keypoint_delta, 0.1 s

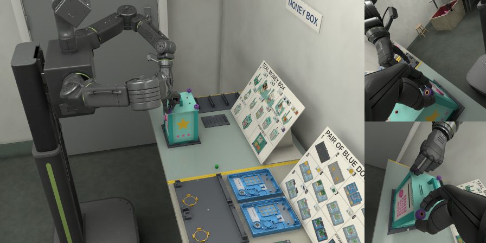R -71 900 1369, -1 100 -1, 43 1 90, 26, tips 12 20 105, 20 58 105, 5 58 105, -8 34 53, -18 33 48. L -102 905 1504, 0 100 0, 3 0 100, 15, tips 14 -25 105, 20 -51 106, 5 -54 106, -8 -33 56, -18 -33 50. Base. Camera 1092, -1 58 82, 100 2 0

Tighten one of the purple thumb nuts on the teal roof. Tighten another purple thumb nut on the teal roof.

R500505500508500510494499495t500506500i500496500m500495500r500500503l500500500 L500500501500501484501501514t499489497i499504498m500506497r500499498l500500499 B500500500
